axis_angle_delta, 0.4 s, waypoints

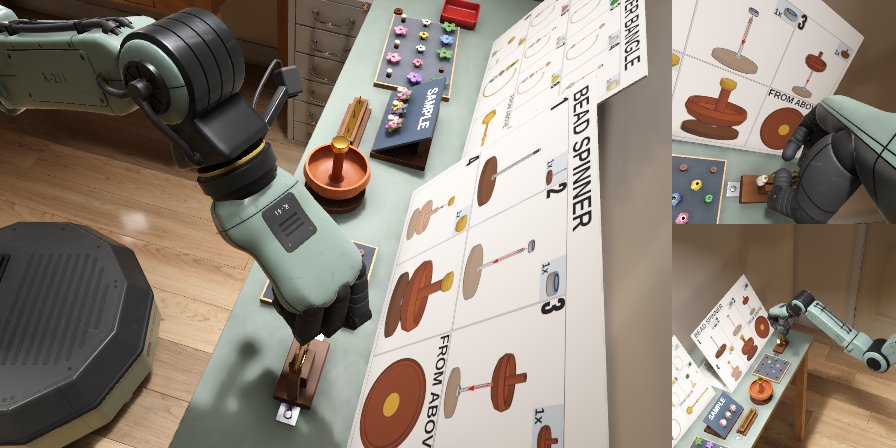R 663 -346 123, 1 0 -100, 71 -71 0, 4, tips 22 40 129, 24 73 131, 8 52 89, -14 48 80. Camera 641 -599 598, 9 60 -80, 100 -4 8

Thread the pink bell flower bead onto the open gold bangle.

position: -0.9 3.6 0.7; rotation: 0.06 -0.14 -0.99 14.6; gripper: 0.4; thumb: 0.0 0.0 0.0; index: 0.0 -0.1 0.0; middle: 0.0 0.0 -0.1; ring: 0.0 0.0 -0.1
